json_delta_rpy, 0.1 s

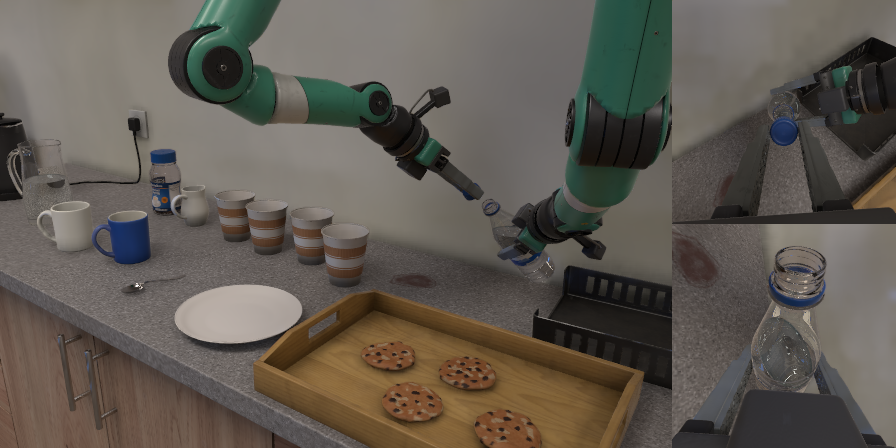R 348 91 113, 55 67 -51, 73 -9 67, 58. L 238 123 223, 76 -27 -60, -35 -94 -2, 30. Base. Camera -557 -403 472, 65 69 -32, 73 -68 0

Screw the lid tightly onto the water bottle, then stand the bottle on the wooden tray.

{"right": {"grip": 0.67}, "left": {"position": {"x": 6.6, "y": -2.2, "z": -2.9}, "rotation": {"roll": 0.3, "pitch": -0.4, "yaw": -0.5}, "grip": 0.31}}
